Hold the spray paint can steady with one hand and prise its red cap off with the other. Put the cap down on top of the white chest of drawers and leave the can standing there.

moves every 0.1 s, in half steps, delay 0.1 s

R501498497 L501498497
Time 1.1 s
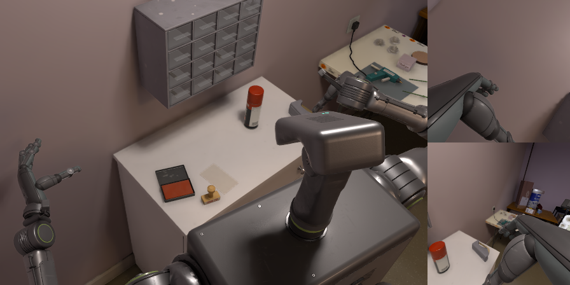C547 R603714505476588541563482575114t518487647i525624648m505625649r485625645l467623622e678700446 L400731448542508590585531457114t518513647i525376648m505376649r485375645l467377622e431763314

R500500500t500503501i500496501m500496500r500496500l500497501
R497504503501498502500t500507501i500493501m500493500r500493500l500495503
R492518517500496504500t500510501i500490500m500490500r500490500l500493504
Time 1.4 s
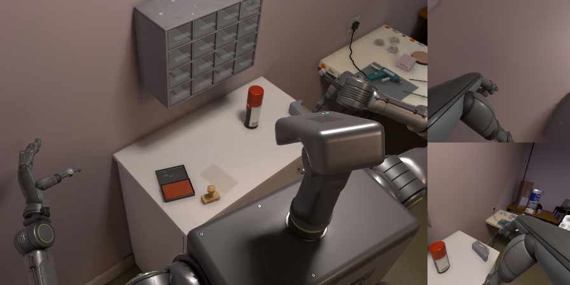C547 R603714505476588541563482575114t518488647i525623649m505624649r485624645l467622623e678700446 L400731448542509590585531457114t518513647i525376648m505376649r485375645l467377622e431763314

R484536533500492509500t500511500i500490500m500489500r500490500l500494503
R475558553500488515500t500504501i500499500m500499500r500495500
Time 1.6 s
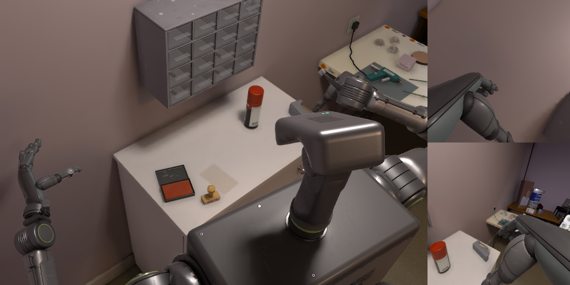C547 R602715506475588541563483576105t518494648i525616650m505618649r485618645l466618625e678701445 L400731448542509590585531457114t518513647i525376648m505376649r485375645l467377622e431763314

R468578571502486519500t500515501i500494501m500496500r500496500l500497501
R464592582503482523500t500501500i500498500
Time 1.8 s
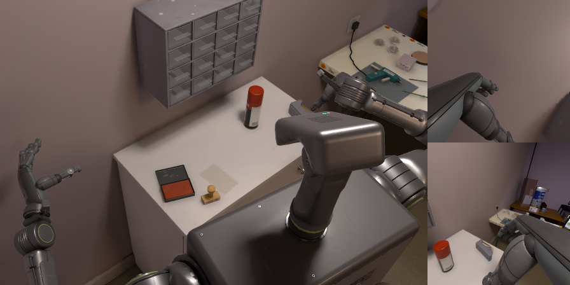C547 R600719510471587539561485578095t518500648i525612649m505613649r485613645l467612628e677706444 L400731448542509590585531457114t518513647i525376648m505376649r485375645l467377622e431763314

R461602589504480524500t500499499m500496500
R461604589505480526500t500498499 L498498496
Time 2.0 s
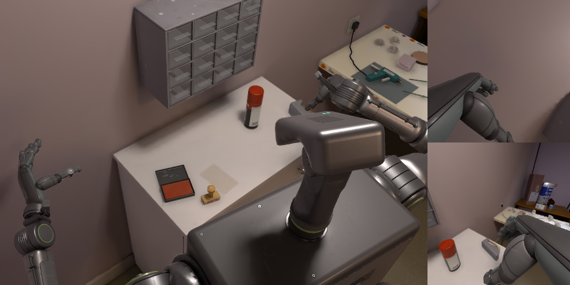C547 R596729518462585537557490582087t518505649i525609650m505611649r485611645l468608629e674717440 L400731448542509590585531457114t518513647i525376648m505376649r485375645l467377622e431763314

R461606589506480528500t500512500i500495500m500496500
R460608588507480530500t500501500i500500499m500499500
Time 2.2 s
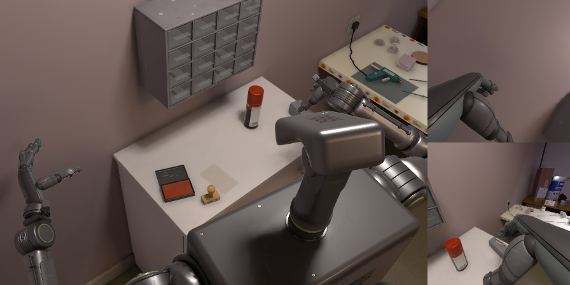C547 R593735524456582536554492584090t518502648i525610650m505610649r485611645l468608629e672721439 L400731448542509590585531457114t518513647i525376648m505376649r485375645l467377622e431763314

R458608588507480530500t500496500i500501500
R456608587507480530500t500492499m500502500
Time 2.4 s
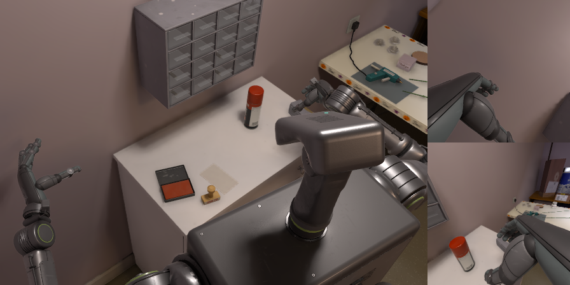C547 R590743531448578534549495587080t518510649i525607649m505608649r485611645l468608629e668729436 L400731448542509590585531457114t518513647i525376648m505376649r485375645l467377622e431763314

R450606585509480531500
R451598576510482528500
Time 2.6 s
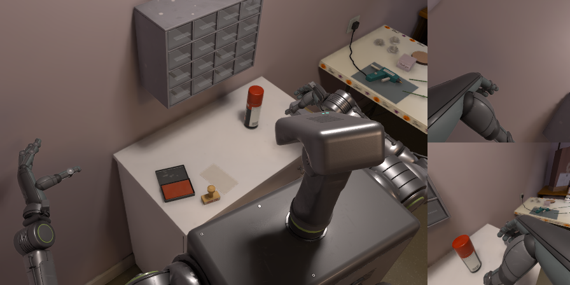C547 R586752539439573531544498590089t518503648i525610649m505609649r485611645l468608629e663735435 L400731448542509590585531457114t518513647i525376648m505376649r485375645l467377622e431763314

R453584567509486526500
R463562549507490521500
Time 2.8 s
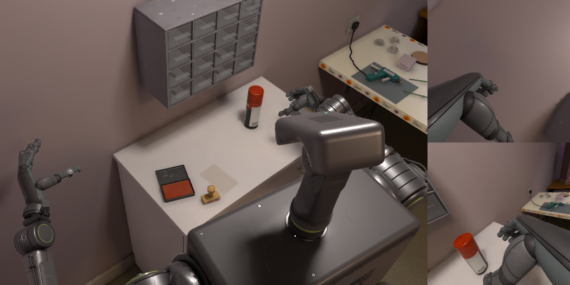C547 R581760546432567529538500592090t518502648i525610649m505610649r485611645l468608629e657741435 L400731448542509590585531457114t518513647i525376648m505376649r485375645l467377622e431763314

R474538531
R485520515503498507500
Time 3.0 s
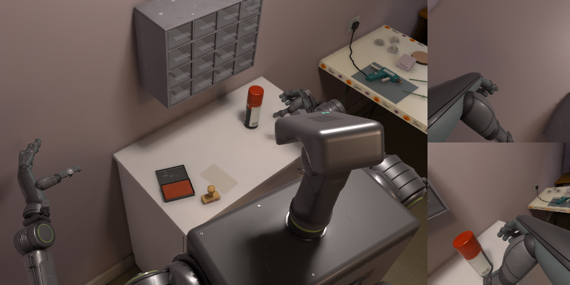C547 R578766550426562527535500594091t518502648i525610649m505610649r485611645l468608629e651744436 L400732448542509590585531457114t518513647i525376648m505376649r485375645l467377622e431763314

hold
hold
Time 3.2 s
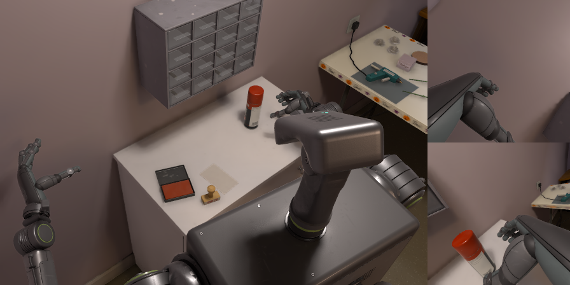C547 R576769552424560527534500594091t518502648i525610649m505610649r485611645l468608629e649745437 L400732448542509590585531457114t518513647i525376648m505376649r485375645l467377622e431763314

L501498497
hold
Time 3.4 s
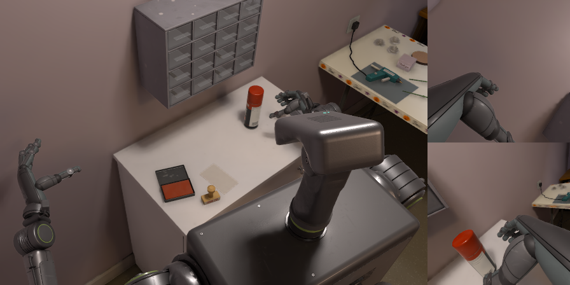C547 R576769552424559527534500594091t518502648i525610649m505610649r485611645l468608629e648746437 L400731448542509590585531457114t518513647i525376648m505376649r485375645l467377622e431763314

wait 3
R500496496
R500494496
hold
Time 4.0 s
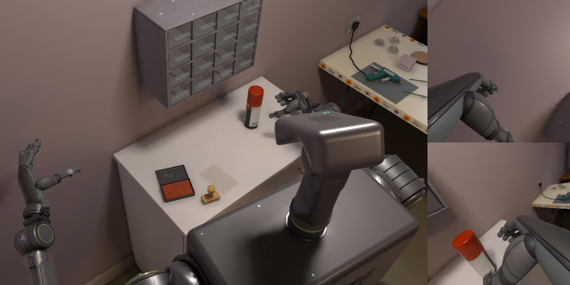C547 R576769553424559527534500594091t518502648i525610649m505610649r485611645l468608629e648746437 L400731448542509590585531457114t518513647i525376648m505376649r485375645l467377622e431763314

hold
hold
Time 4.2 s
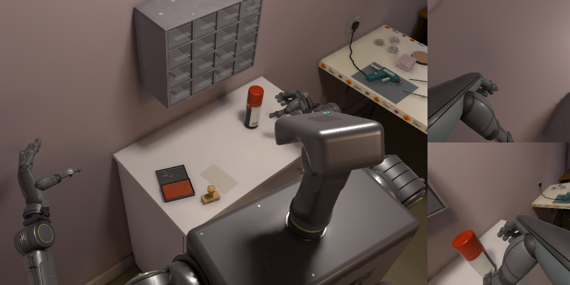C547 R576769552424559527534500594091t518502648i525610649m505610649r485611645l468608629e648746437 L400731448542509590585531457114t518513647i525376648m505376649r485375645l467377622e431763314

R493500499t500503500i500499500m500498500r500498500l499498501
R484504503t500506500i500496500m500495500r500495500l499496501
R465512509t500506500r500495500
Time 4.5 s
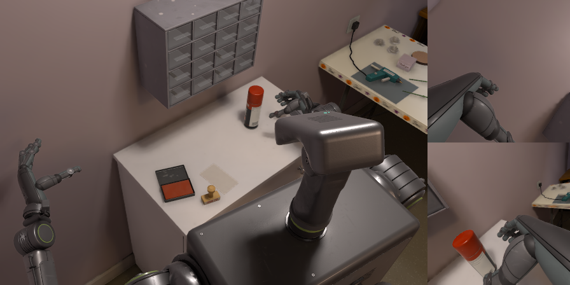C547 R575769552424559527534500594089t518503648i525609649m505609649r485610645l467606630e648746437 L400731448542509590585531457114t518513647i525376648m505376649r485375645l467377622e431763314

R445520518t500506500i500496500m500495500r500495500l500499500
R427528523i500496500m500495500r500495500
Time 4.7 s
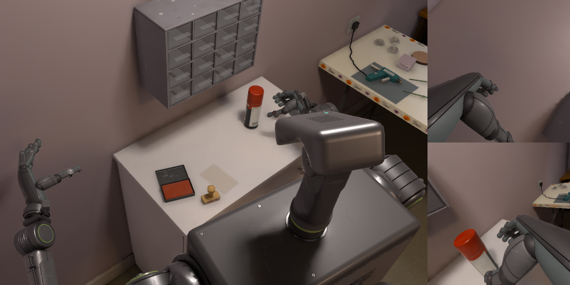C547 R573770553424559527534500594081t518507648i525606649m505605649r485606645l467604630e646747438 L400731448542509590585531457114t518513647i525376648m505376649r485375645l467377622e431763314

R418530527i500496500
R424530525t500502500i500500499m500499500r500498500
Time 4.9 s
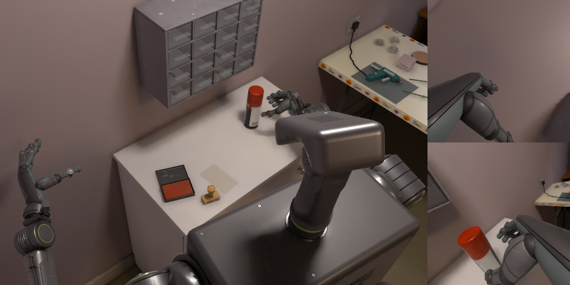C547 R567773556424559527534500594076t518510648i525604649m505602649r485603645l467605630e640749439 L400731448542509590585531457114t518513647i525376648m505376649r485375645l467377622e431763314

R435524522t500507500i500498500m500499500r500496500l500496500
R456514513t500503500i500498500m500497500r500497500l500497500
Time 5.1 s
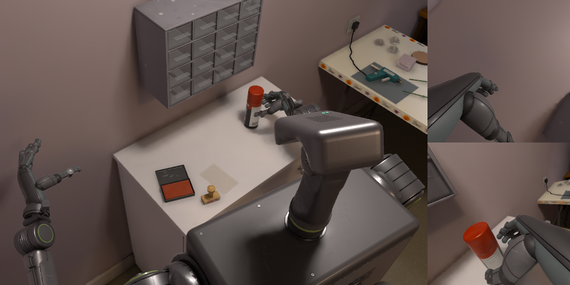C547 R560775558424559527534500594074t518510648i525603649m505602649r485602645l467604630e633751441 L400732448542509590585531457114t518513647i525376648m505376649r485375645l467377622e431763314

R473508508t500505500i500494500m500493500r500494500l500495500
Rt500506500i500492500m500491500r500493500l500494500
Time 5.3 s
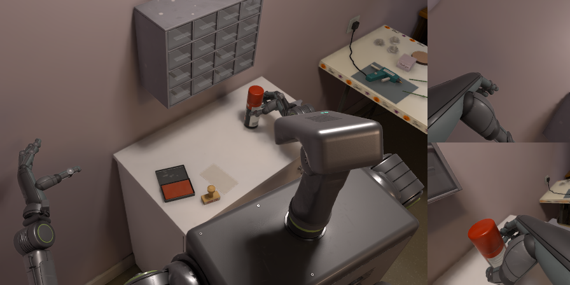C547 R557777560424559527534500594069t518514648i525601649m505600649r485599645l467601630e628751443 L400732448542509590585531457114t518513647i525376648m505376649r485375645l467377622e431763314

Rt500509500i500490500m500489500r500490500l500491500
Rt500511500i500489500m500501500r500489500l500490500
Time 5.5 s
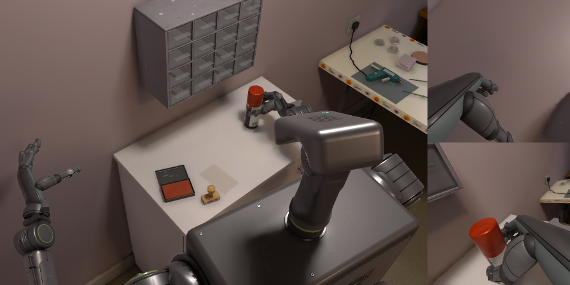C547 R556777560424559527534500594060t518518648i525596649m505595649r485594645l467597630e626752443 L400732448542509590585531457114t518513647i525376648m505376649r485375645l467377622e431763314

Rt500499500i500499500m500499500r500496500l500497500
Rt500506499i500498499m500498499l500499500
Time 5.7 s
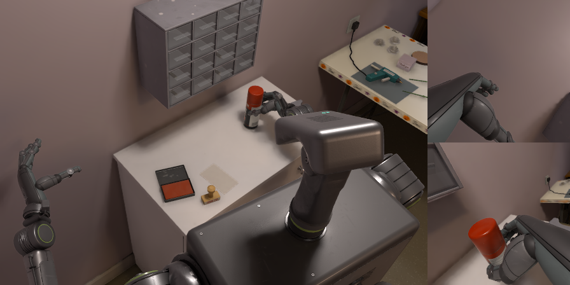C547 R556777560424559527534500594058t518518648i525593649m505595649r485588645l467590630e626752443 L400731448542509590585531457114t518513647i525376648m505376649r485375645l467377622e431763314

Rt501514498i500494499m500494499
Rt501519497i500491499m500494499r500498500
hold
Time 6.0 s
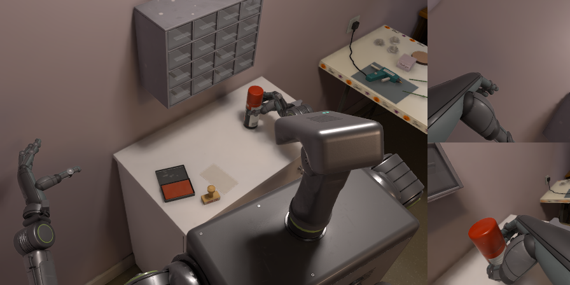C547 R556777560424559527534500594056t518519648i525593649m505594649r485589645l467591630e626752443 L400732448542509590585531457114t518513647i525376648m505376649r485375645l467377622e431763314

Rt501519497i499490499m500493499l500498500
Rr500497499
hold
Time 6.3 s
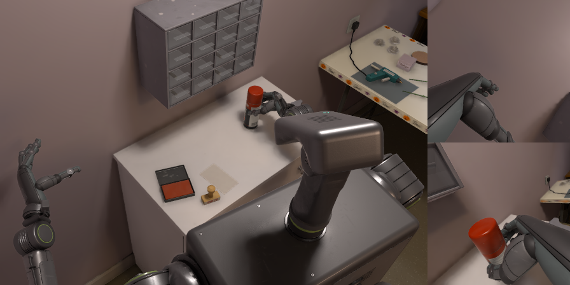C547 R556777560424559527534500594056t518520648i525593649m505593649r485588645l467590630e626752443 L400732448542509590585531457114t518513647i525376648m505376649r485375645l467377622e431763314

Ri500490499
hold
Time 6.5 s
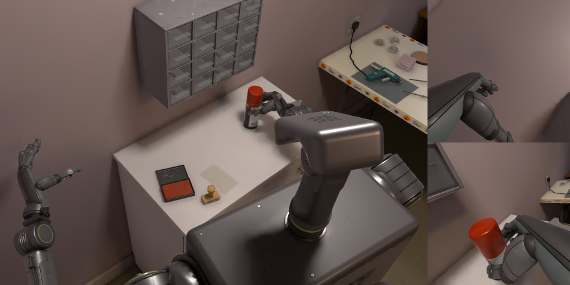C547 R556777560424559527534500594056t518519648i525592649m505593649r485587644l467589630e626752443 L400732448542509590585531457114t518513647i525376648m505376649r485375645l467377622e431763314

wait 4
R502498499
hold
hold
R502496499
R499492498 Lt500499501i500502501m500502500r500502500l500501501
R496482491500498500500 L506496499500502500500t500495501i500505501m500505500r500505500l500504502
